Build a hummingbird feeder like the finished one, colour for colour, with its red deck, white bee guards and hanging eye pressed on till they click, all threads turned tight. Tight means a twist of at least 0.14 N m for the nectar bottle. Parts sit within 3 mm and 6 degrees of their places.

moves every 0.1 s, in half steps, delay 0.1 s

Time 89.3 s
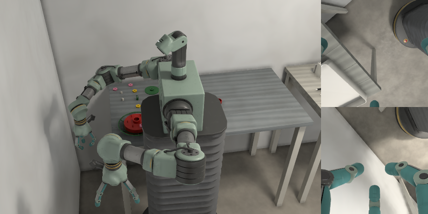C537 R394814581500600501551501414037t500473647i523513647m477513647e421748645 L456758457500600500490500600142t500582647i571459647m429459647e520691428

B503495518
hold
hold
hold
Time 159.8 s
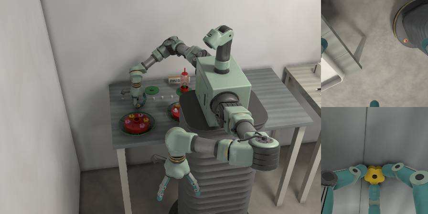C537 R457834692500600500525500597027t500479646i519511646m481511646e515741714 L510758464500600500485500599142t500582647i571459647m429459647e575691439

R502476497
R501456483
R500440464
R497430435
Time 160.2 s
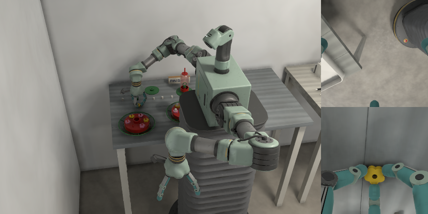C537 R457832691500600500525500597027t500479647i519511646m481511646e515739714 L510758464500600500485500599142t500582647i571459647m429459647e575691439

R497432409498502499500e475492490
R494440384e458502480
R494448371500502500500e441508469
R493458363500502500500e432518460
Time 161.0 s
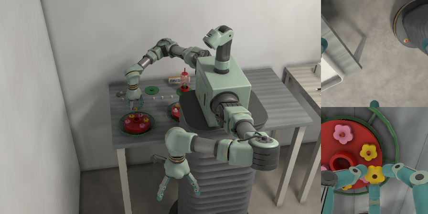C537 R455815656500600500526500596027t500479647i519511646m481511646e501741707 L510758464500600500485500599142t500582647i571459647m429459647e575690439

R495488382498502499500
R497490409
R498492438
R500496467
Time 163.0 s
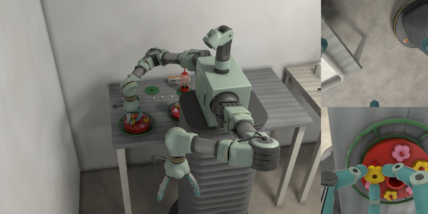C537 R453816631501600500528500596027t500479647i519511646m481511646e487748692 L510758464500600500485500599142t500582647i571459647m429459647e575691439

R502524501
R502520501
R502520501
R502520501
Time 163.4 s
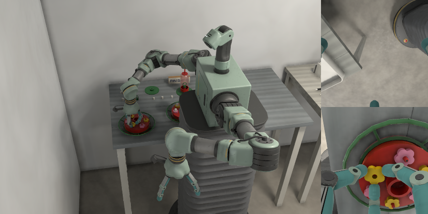C537 R453821631501600500529500596027t500479647i519511646m481511646e488750692 L510758464500600500485500599142t500582647i571459647m429459647e575691439

R502520501
R502514501
hold
hold
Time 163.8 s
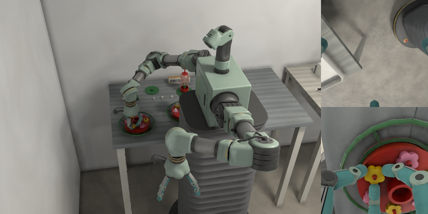C537 R453824631501600500529500596027t500479647i519511646m481511646e488752691 L510758464500600500485500599142t500582647i571459647m429459647e575691439

hold
Ri498499499m502498499
Rt500501500i499500500m501499500
Rt500499500i501500500m499500500
Rt500498500i502501500m498501500
Rt500496500i503502500m497502500
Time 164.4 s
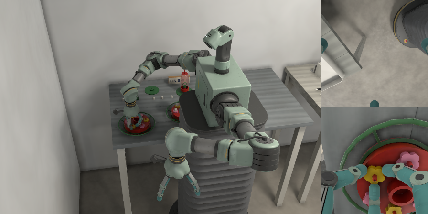C537 R453825631501600500529500596028t500479647i519511647m480511646e488752691 L510758464500600500485500599142t500582647i571459647m429459647e575691439

Ri503502500
Rt500497500m499501500
hold
R502496501
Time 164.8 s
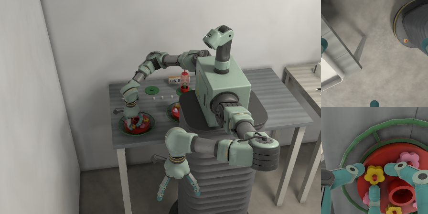C537 R453825631501600500529500596036t500474647i522513647m478513646e488752691 L510758464500600500485500599142t500582647i571459647m429459647e575691439

R502488501
R503474502
R509458512m499500500
R519448525
R536448548
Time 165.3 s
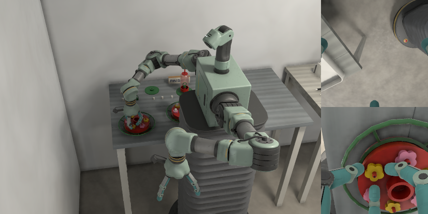C537 R453822632500600500529500596036t500474647i523513647m478513646e488751692 L510758464500600500485500599142t500582647i571459647m429459647e575691439

R550458569
R566476591
R575490606
R581500614
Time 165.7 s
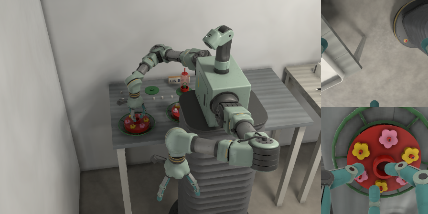C537 R460815641500600500529500596036t500474647i523513647m477513647e495745701 L510758464500600500485500599142t500582647i571459647m429459647e575691439

R581504614
R581506614
R583508612
R581508614
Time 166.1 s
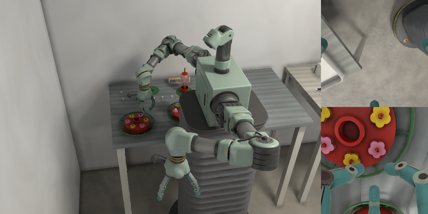C537 R473815659500600500529500596036t500474647i523513647m477513647e513737714 L510758464500600500485500599142t500582647i571459647m429459647e575691439

R583510612
R581510614
R581512614
R581510614
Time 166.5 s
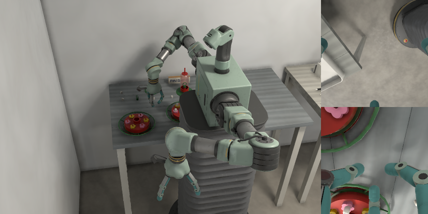C537 R484817675500600500528500596037t500474647i523513647m477513647e530726721 L510758464500600500485500599142t500582647i571459647m429459647e575691439

R583510612
R583510612
R580510613e562446498
R576510604
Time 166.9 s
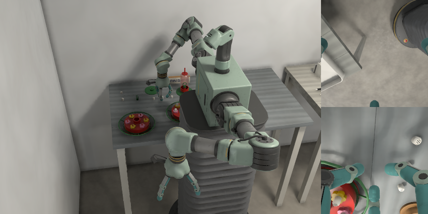C537 R498819696501600500529500596037t500474647i523513647m477513647e544714723 L510758464500600500485500599142t500582647i571459647m429459647e575690439

R567508593
R552506570
R536502548
R520500526
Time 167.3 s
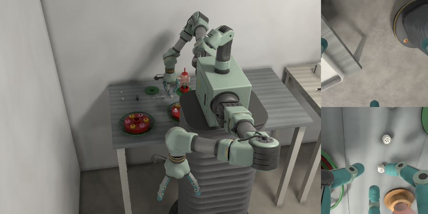C537 R510821712500600500529500596037t500474647i523513647m477513647e552707722 L510758464500600500485500599142t500582647i571459647m429459647e575691439

hold
hold
hold
hold
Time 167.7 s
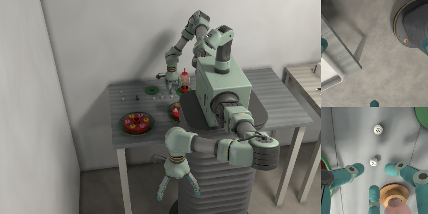C537 R512821715501600500529500596037t500474647i523513647m477513647e553706722 L510758464500600500485500599142t500582647i571459647m429459647e575691439

hold
hold
R502498497
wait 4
R501520498t500502499i497498499m503499499
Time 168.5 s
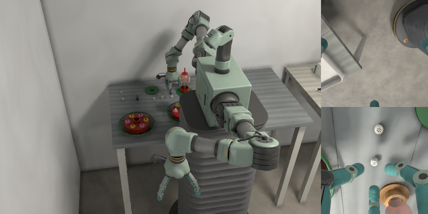C537 R512821715501600500529500596037t500474647i523513647m477513647e553706722 L510758464500600500485500599142t500582647i571459647m429459647e575691439

R500542497t500508497i490494496m510495496
R500560497t500503499i497498499m503498499
R498560499t500508497i490494496m510494496
R503544500t500499501i500500501m500500501
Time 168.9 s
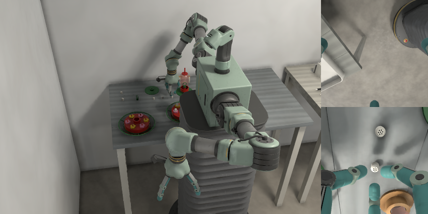C537 R512828715501600500529500596024t500479645i517510645m482510644e550709722 L510758464500600500485500599142t500582647i571459647m429459647e575691439

R502528501t500497502i504503502m496502502
Ri507504503m494504503
hold
hold
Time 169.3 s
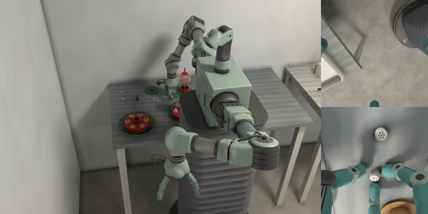C537 R512833715501600500529500596029t500477646i519511646m480511646e546713723 L510758464500600500485500599142t500582647i571459647m429459647e575691439

hold
Rt500504500i497498500m503498500
Rt500505500i496498500m504498500
Rt500505500
Rt500505500i496498500m504498500
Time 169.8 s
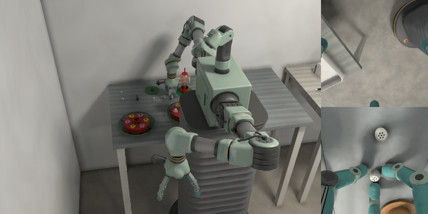C537 R512833715501600500529500596025t500480647i518510647m482511646e546714723 L510758464500600500485500599142t500582647i571459647m429459647e575691439

Rt500505500i496498500m504498500
Rt500505500i496498500m504497500
R503498500t500505500i496497500m504497500
Rt500505500i496497500m504497500
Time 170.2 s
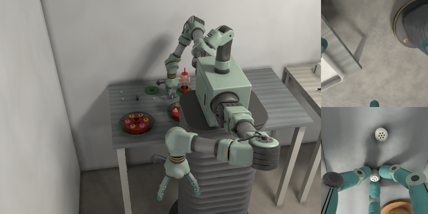C537 R512833715501600500529500596015t500486647i514508647m486508646e546714723 L510758464500600500485500599142t500582647i571459647m429459647e575691439

Ri496497500m504498500
Rt500503498i496498498m503498498
Rt500506496i492496495m507496495
Ri491495494m509495494
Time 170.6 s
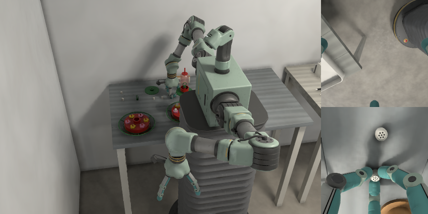C537 R512833715501600500529500596011t500488647i512507647m487507647e546713723 L510758464500600500485500599142t500582647i571459647m429459647e575691439

R503496500
R501488498i493495496m508496496
R500476497
R493460489
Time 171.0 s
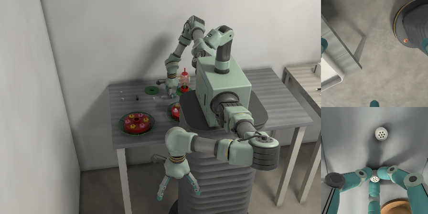C537 R512833715501600500529500596010t500488646i512507646m488507646e546713723 L510758464500600500485500599142t500582647i571459647m429459647e575691439

R484448478
R466446456
R449450435
R434462419
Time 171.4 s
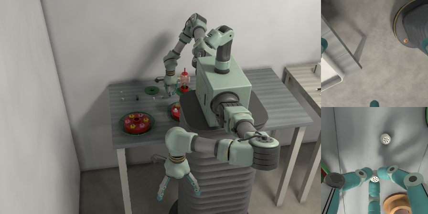C537 R508825711500600500529500596010t500488646i512507646m488507646e549710722 L510758464500600500485500599142t500582647i571459647m429459647e575691439

R424470408
R419478402
R418480401
R419480399
